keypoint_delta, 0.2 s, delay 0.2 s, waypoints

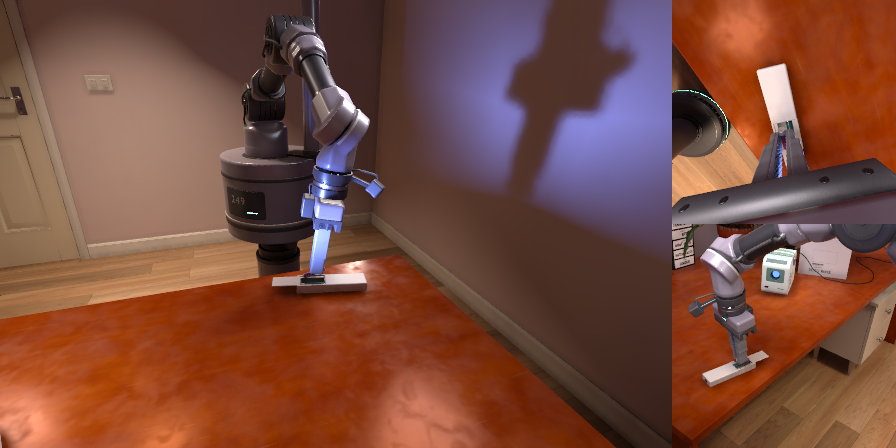R -33 327 588, -16 99 -1, 10 0 -100, 9. Camera 1126, 0 38 93, 100 -1 0

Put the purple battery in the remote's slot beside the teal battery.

R497514500501500495501500504
